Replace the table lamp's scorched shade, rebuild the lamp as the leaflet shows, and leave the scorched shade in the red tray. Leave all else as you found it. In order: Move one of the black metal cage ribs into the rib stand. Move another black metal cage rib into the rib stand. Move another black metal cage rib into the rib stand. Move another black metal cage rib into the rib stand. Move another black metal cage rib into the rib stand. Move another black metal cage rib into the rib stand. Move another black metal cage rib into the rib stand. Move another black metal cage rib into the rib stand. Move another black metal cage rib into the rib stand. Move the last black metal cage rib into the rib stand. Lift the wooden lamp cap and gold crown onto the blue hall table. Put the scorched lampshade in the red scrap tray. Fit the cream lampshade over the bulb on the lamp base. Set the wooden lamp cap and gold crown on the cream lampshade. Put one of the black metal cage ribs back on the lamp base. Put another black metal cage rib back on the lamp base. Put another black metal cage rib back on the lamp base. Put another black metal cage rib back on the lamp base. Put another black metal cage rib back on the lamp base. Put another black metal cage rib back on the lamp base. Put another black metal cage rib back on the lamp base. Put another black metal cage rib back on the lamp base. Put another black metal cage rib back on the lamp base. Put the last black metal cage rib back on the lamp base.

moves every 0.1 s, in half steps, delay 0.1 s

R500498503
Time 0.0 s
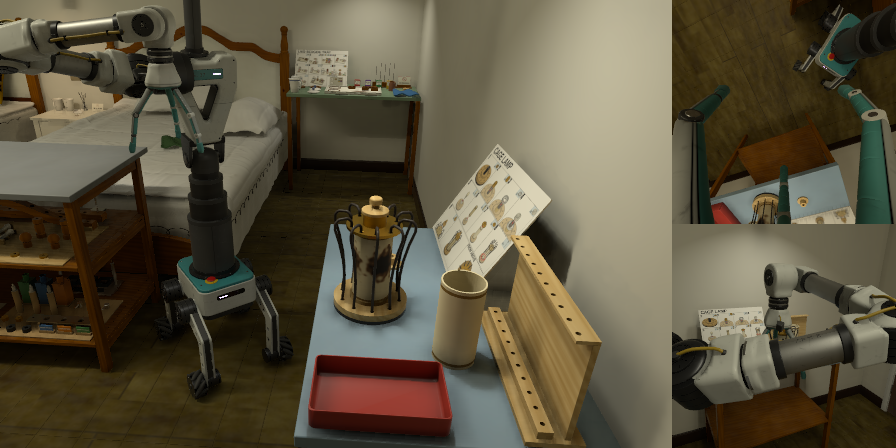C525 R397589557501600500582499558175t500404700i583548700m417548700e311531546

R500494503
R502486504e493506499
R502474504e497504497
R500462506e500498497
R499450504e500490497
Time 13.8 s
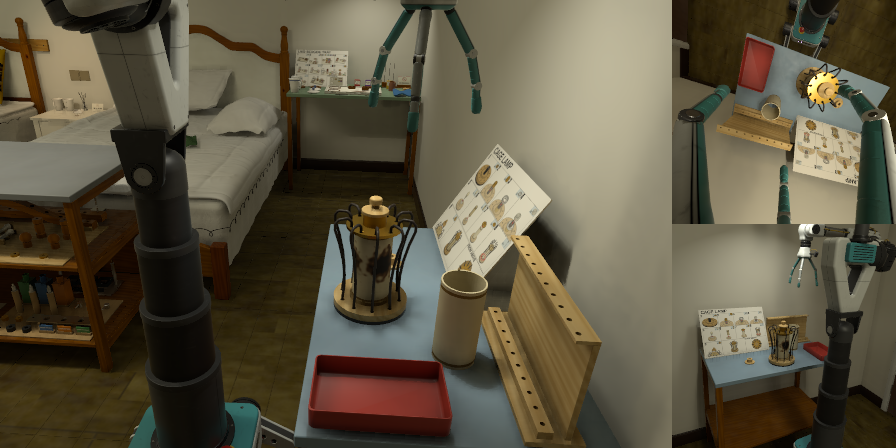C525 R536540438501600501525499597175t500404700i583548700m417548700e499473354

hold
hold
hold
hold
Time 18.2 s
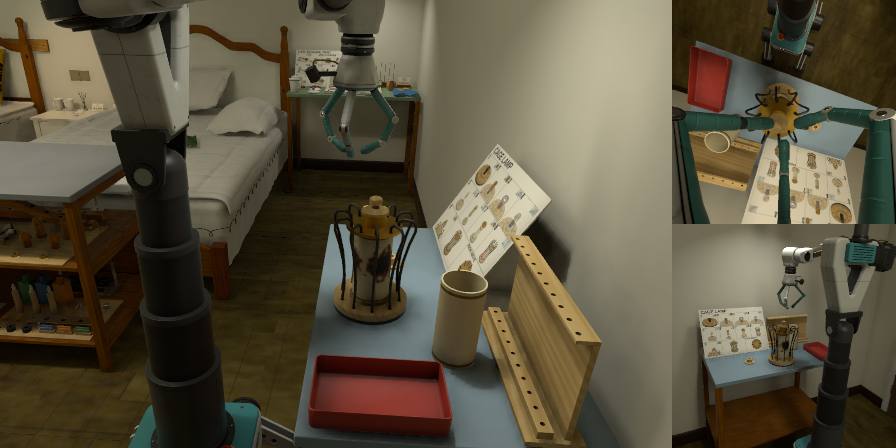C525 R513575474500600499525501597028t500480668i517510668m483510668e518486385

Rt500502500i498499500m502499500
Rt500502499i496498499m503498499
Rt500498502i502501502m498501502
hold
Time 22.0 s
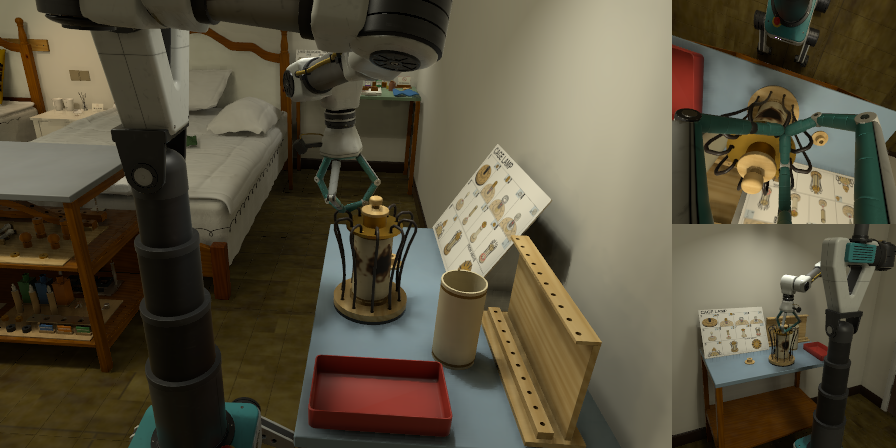C525 R510607479506600499527500596001t500494663i504506665m495505665e521506395

R499480501t500517489i480485483
R496462507
R492448536t500518488i479485482m522485482
R491442573499498499500
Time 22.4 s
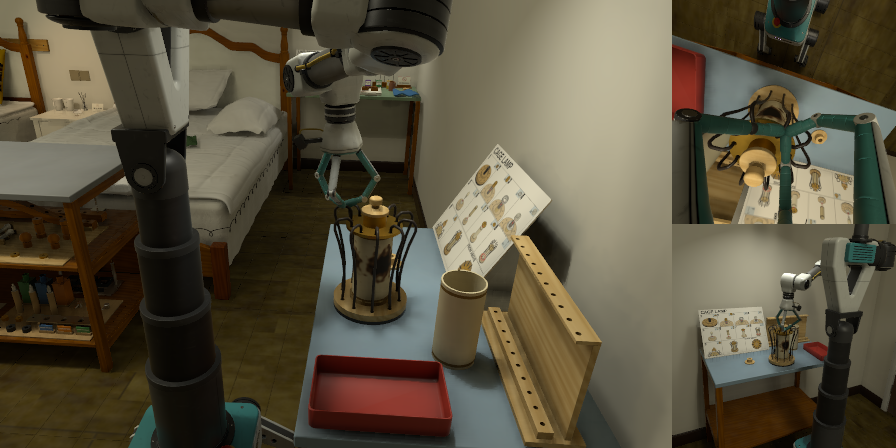C525 R509603480507600499527499596000t500494663i504506665m495505665e521504396

R501444616500496500500e513472606
R520448639500494500500e509474621
R563450624500492500500
R605452586503490500500
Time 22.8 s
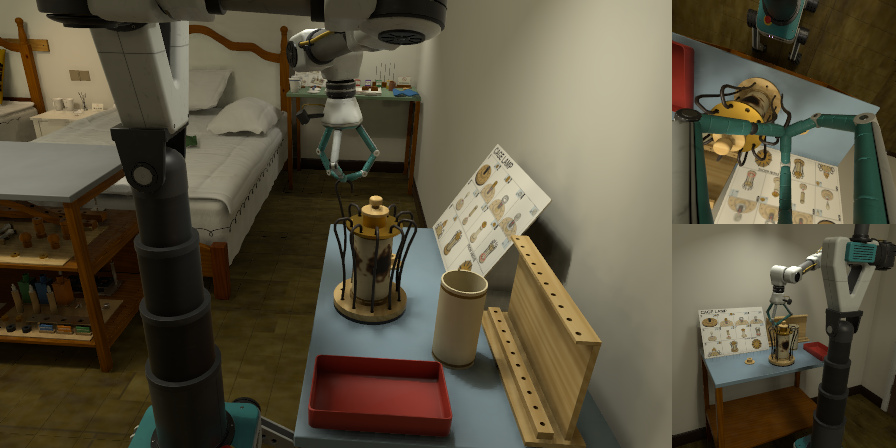C525 R512594500507600498524500597000t500494663i504506665m495505665e522499414

R640452529503490500500
R656456479504490498500
R658464440504490498500
R656470419504488498500
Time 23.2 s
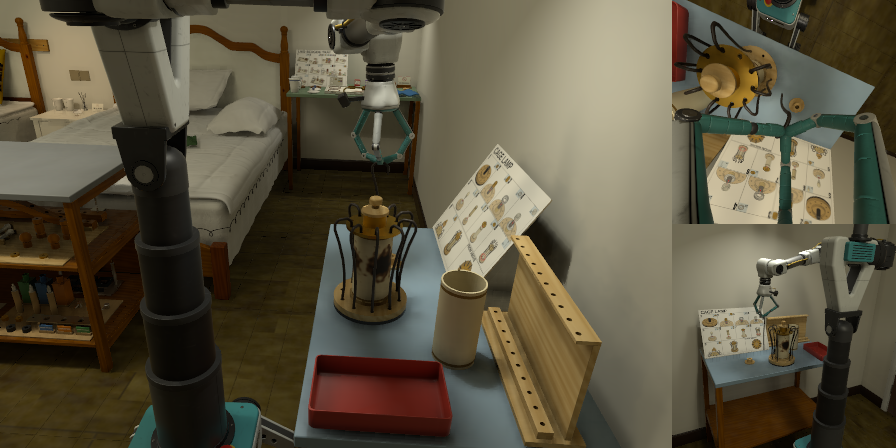C525 R533588502506600500519499598000t500494663i504506665m495505665e522497414

R649476406503488497500
R645482399503488497500
R640488395501490499500
R637498392501490499500
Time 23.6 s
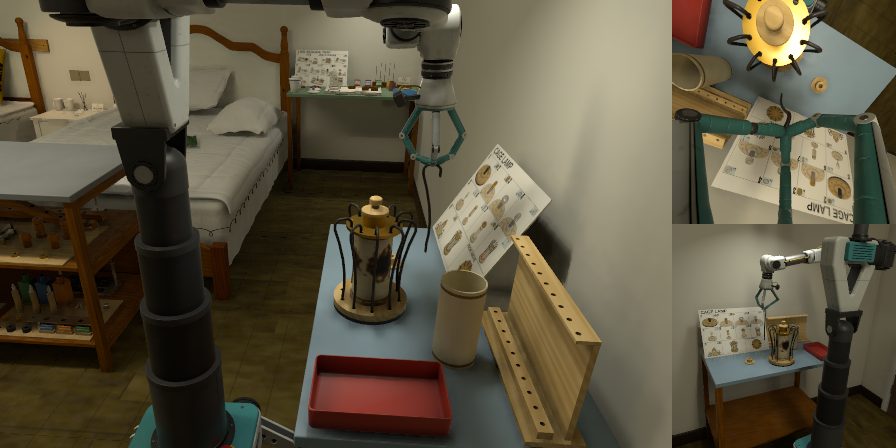C525 R561584485507600503512496599000t500494663i504506665m495505665e522496399

R636512391501492499500e495506466
R630526391500492497500e496512478
R612550402500494497500e498526490
R586568422
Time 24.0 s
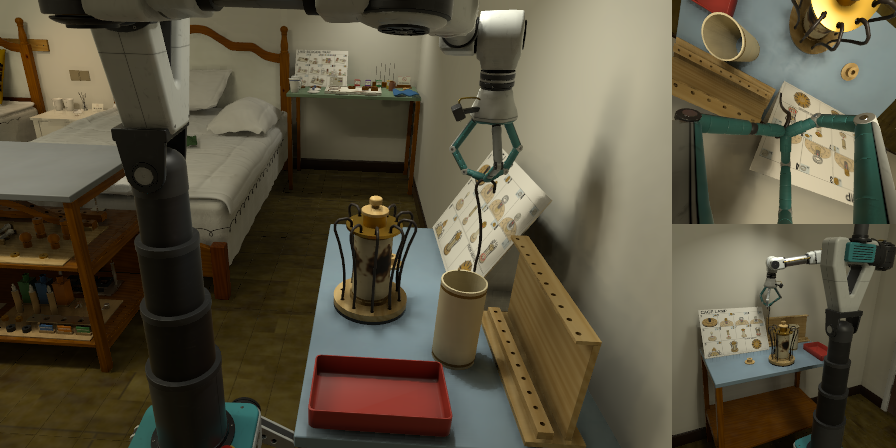C525 R583588467506600504507496600000t500494663i504506665m495505665e521498395

R554574449
R527564476
R508546494
R499530501
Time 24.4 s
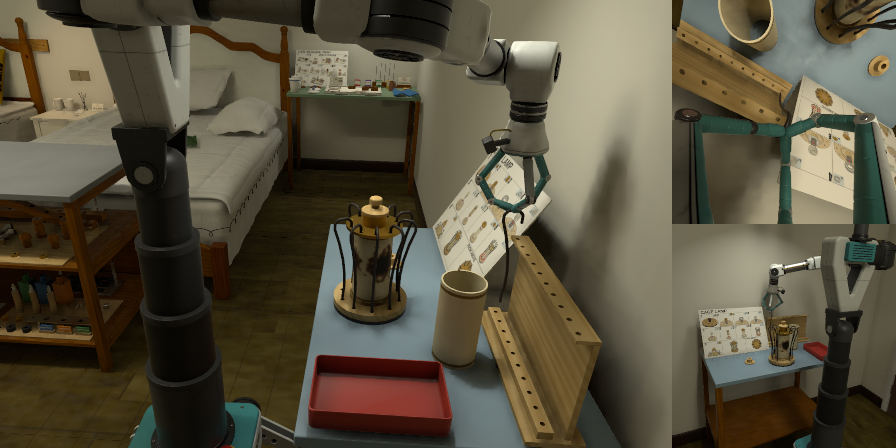C525 R590599461506600504507495600000t500494663i504506665m495505665e521505396

R499516501
hold
hold
hold
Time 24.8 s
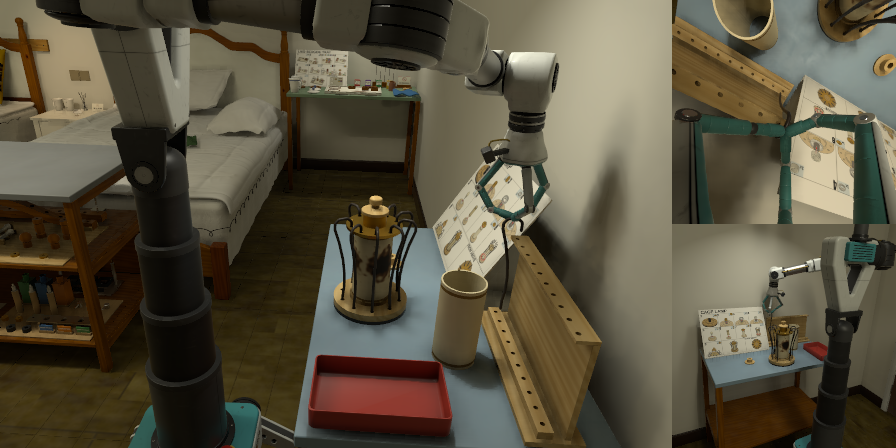C525 R591602460507600504507496600000t500494663i504506665m495505665e521507396

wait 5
R494498500504498501500
R492500500506496503500
hold
R493502502503498503500
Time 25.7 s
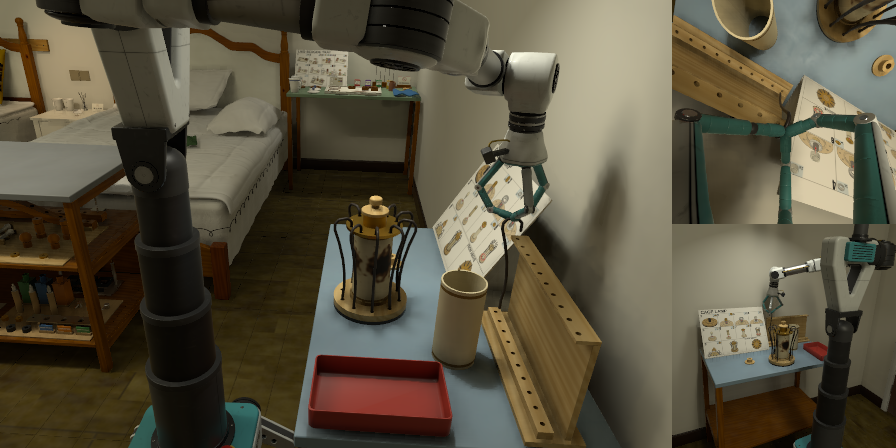C525 R590602460506600506505494600000t500494663i504506665m495505665e520507395

R496506502
R496510502
R497514503
R497516503
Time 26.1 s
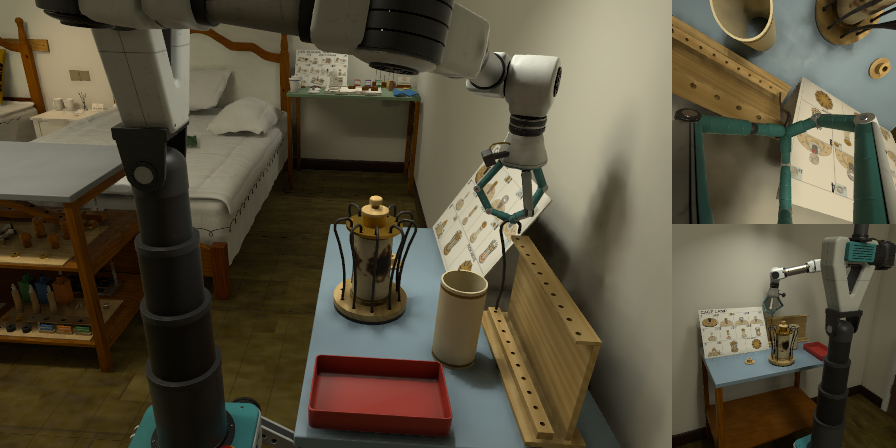C525 R590603460505600507505493600000t500494663i504506665m495505665e520508395

R497516503
R499516501
hold
hold
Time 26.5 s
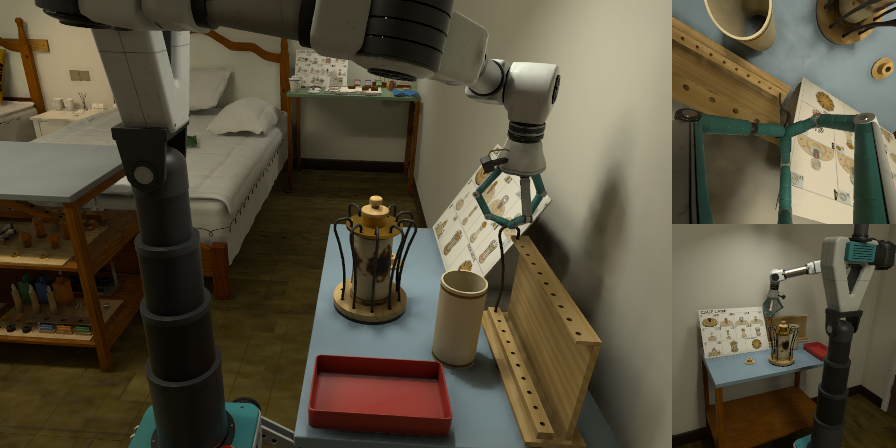C525 R590606460505600507505493600000t500494663i504506665m495505665e520510396

hold
R496498502
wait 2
Rt500516490i482486484m519486484
Rt500505497i493492493m508493493
Rt500493503i506500500m495500500
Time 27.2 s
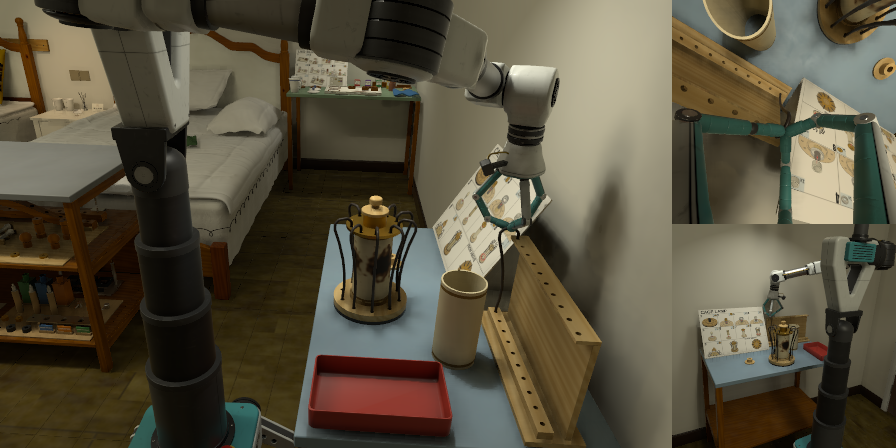C525 R589607460505600507505493600000t500494663i504505665m495505665e520510395

Rt500489504i511503502m490503502
Rt500488505i512504503m489504502
Rt500494502i507503502
Ri502501501m498501501
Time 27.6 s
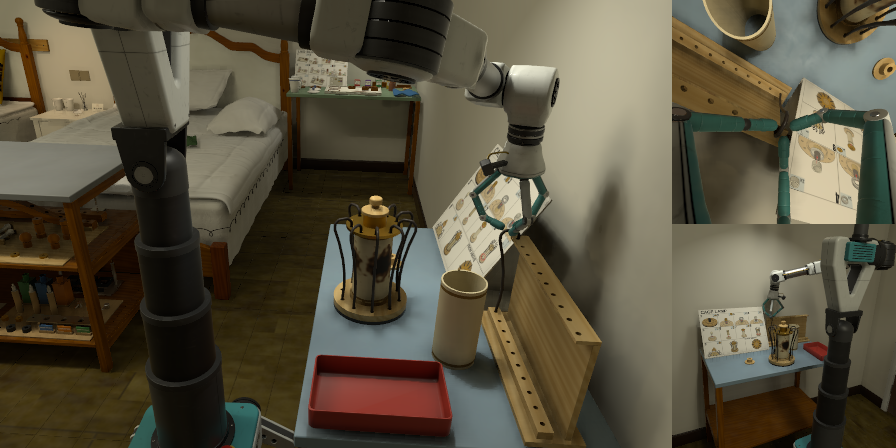C525 R589607460505600507505493600023t500482668i515509668m485508667e520510395

Rt500501500
R493490505
R484474509500502500500
R457458518500510500500e502470480
R420450533499520501500
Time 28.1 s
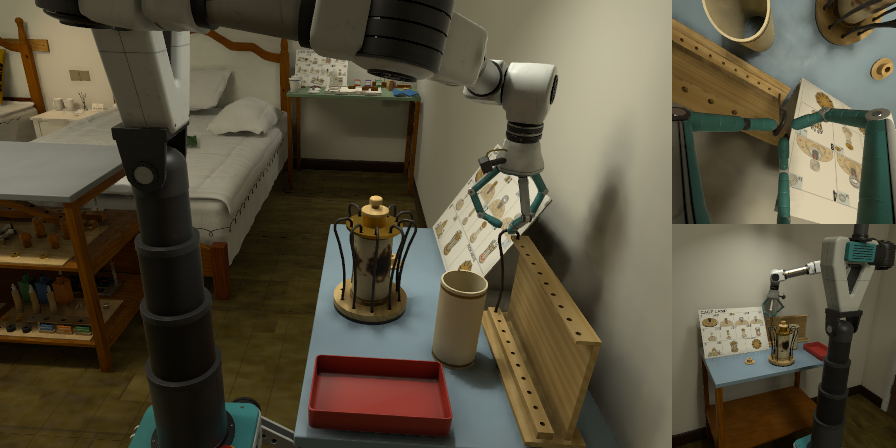C525 R587604461505600507507493600023t500482668i516509668m485508668e520508394

R385452547499534504500
R360456557499544507500
R349460563499552507500e496472480
R345462562498558509500e500474494
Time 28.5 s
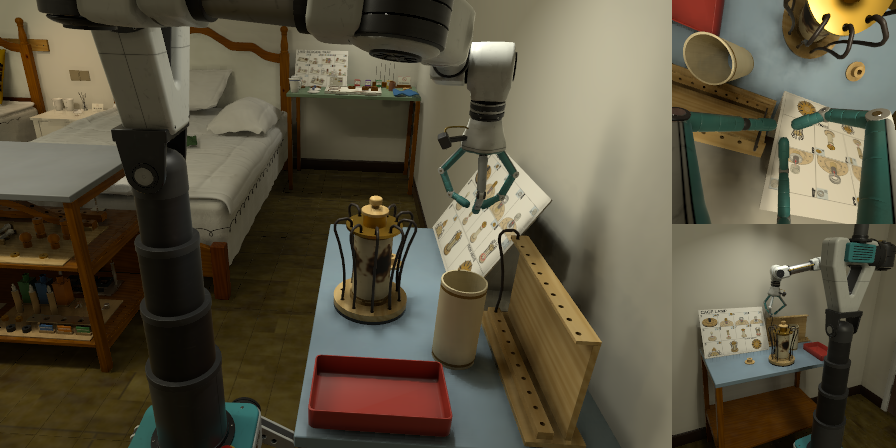C525 R567597469505600505528494596023t500482668i516509668m485508668e519503388

R342466562496560507500e503476508
R342470562496562507500e505482518
R339478563496560507500
R339488560496556507500
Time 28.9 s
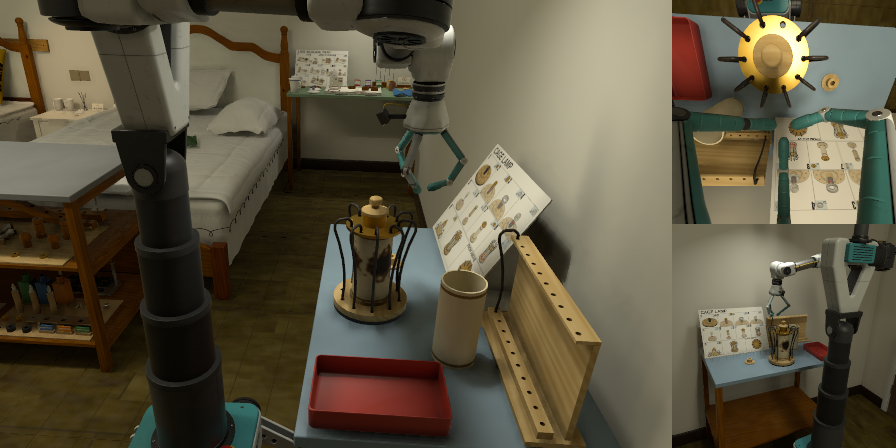C525 R541592479503600502559497581023t500482668i516509668m485508668e520499391

R350508553497550506500
R369534544497538506500
R404550532499526504500
R442552520500514503500
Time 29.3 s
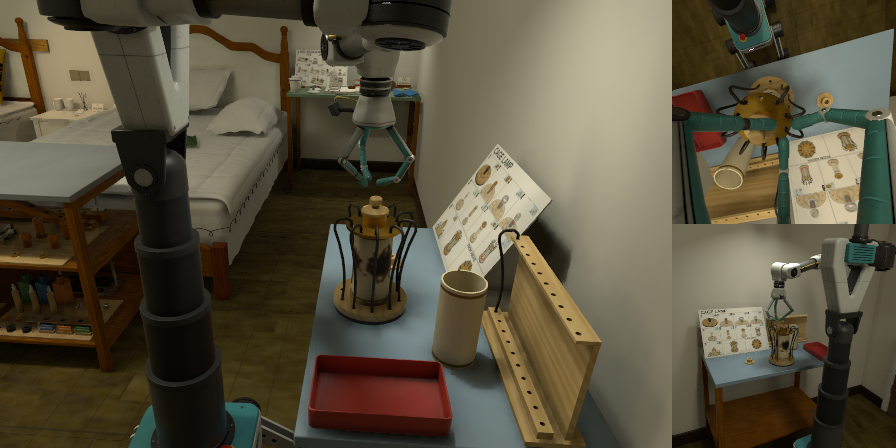C525 R519596486501600500576500564023t500482668i516509668m485508668e521503397

R472544510e499526510
R488532505
R496520502
R499512501
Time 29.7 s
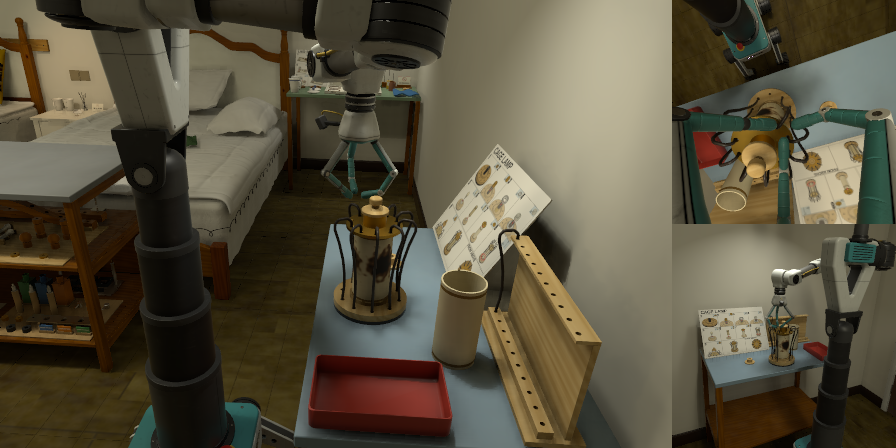C525 R516602487500600500578500562023t500482668i516509668m485508668e521507399

hold
R499500501
hold
hold
R497510503
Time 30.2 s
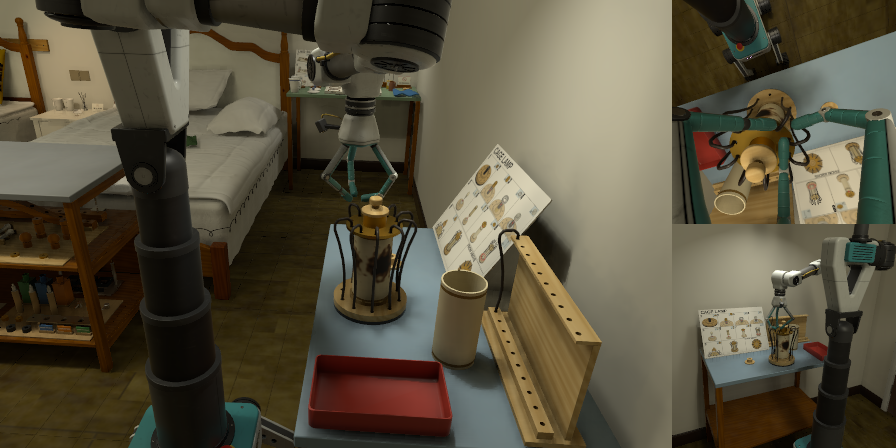C525 R516603487500600500578500562023t500482668i516509668m485508668e521507399

R496522504499502499500
R496526504
R495520503t500503500i497499500m503499500
R496512502t500505500i495498500m505498500
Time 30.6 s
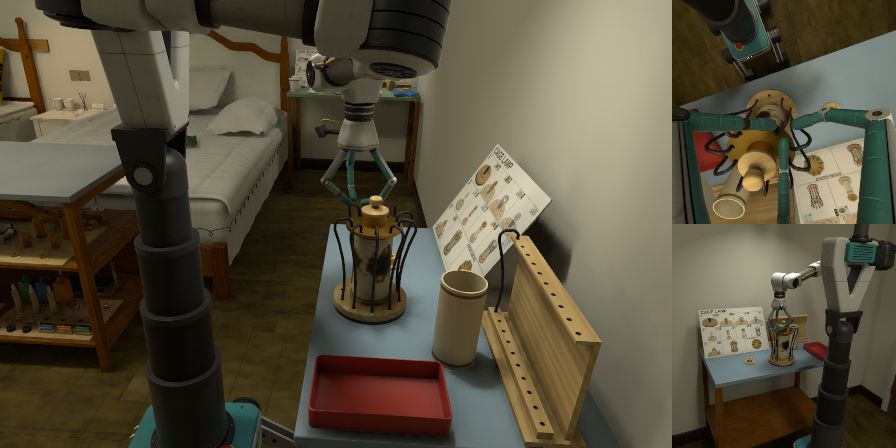C525 R516606488500600500579500562022t500483668i515509668m485508668e521509400

Rt500505500i495497500m505497500
Rt500505500i495497500m505497500
Rt500505500i495497500m505497500
Rt500502500i495497500m505497500
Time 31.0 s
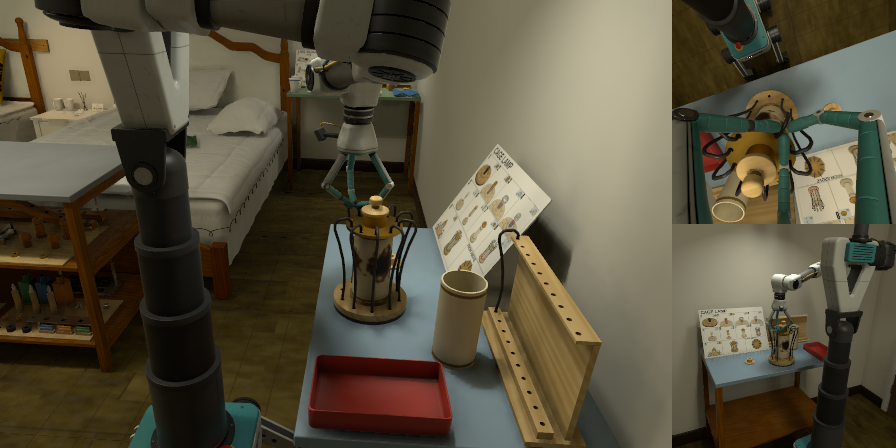C525 R515607488500600500579500562008t500490668i508505668m492505668e521510400

Rt500500499i495497499m505497499
Ri495496499m505496499
Rt500507496i495497496m505496496
Rt500517490i486492489m514491488
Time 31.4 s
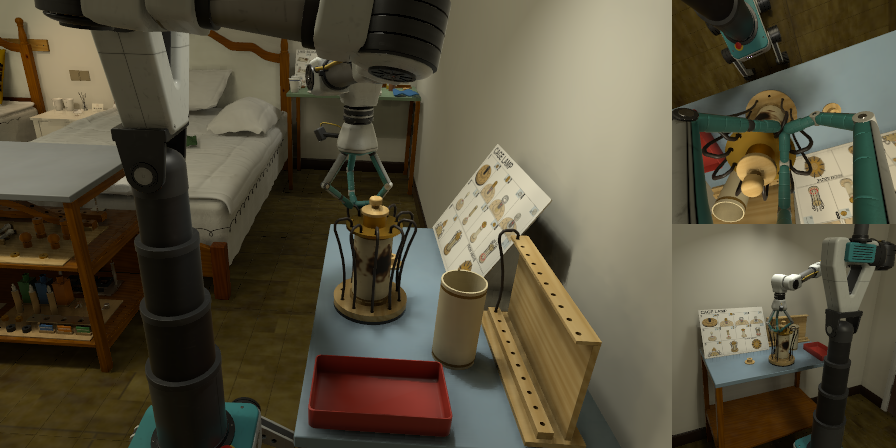C525 R515607487500600500579500562003t500489668i505503668m495504668e521510400

Rt500524483i477487480m523486479
Ri476485479m524485479
R499496501t500519487i477484480
R497482503t500519487
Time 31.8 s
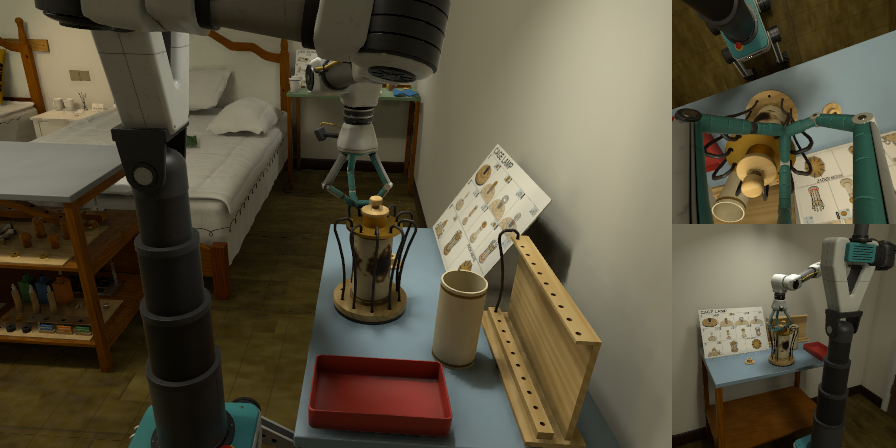C525 R515607487500600500579500562000t500494664i504505667m496504667e521510400

R500464508t500520486i476484479m525484479
R510450531500496500500
R527442557500490500500
R558442579500480500500
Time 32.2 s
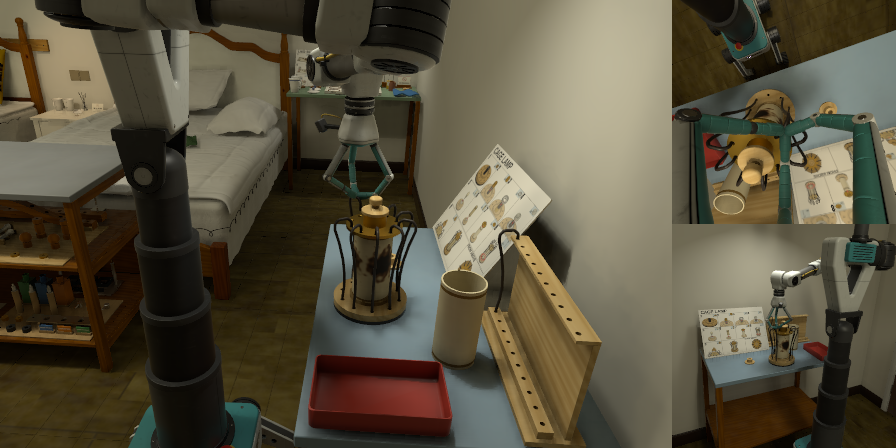C525 R517601491500600500578500563000t500494664i504505667m496504667e522507403

R591442581500472500500
R622450550501464499500e503468538
R639458504501460499500e502472507
R645470453503456497500e500478467
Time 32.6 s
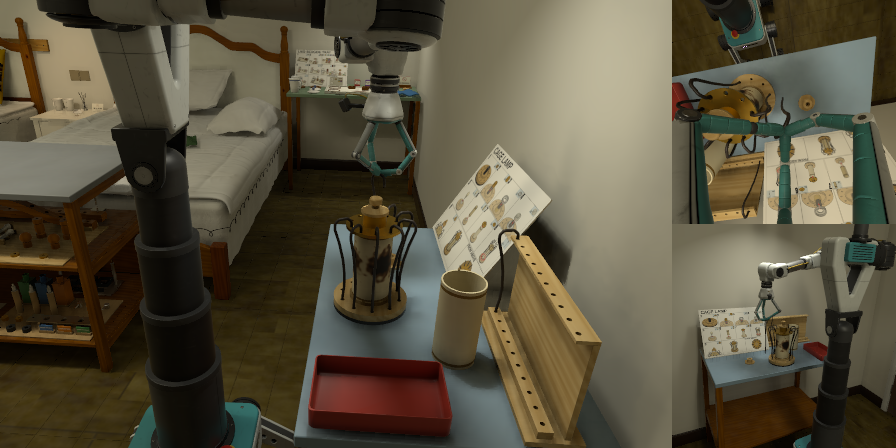C525 R535592500500600500565500576000t500494664i504505667m496504667e522501411

R640478419503454497500e497488444
R633486396503452497500e495492434
R624492386503452497500
R618498380501452496500
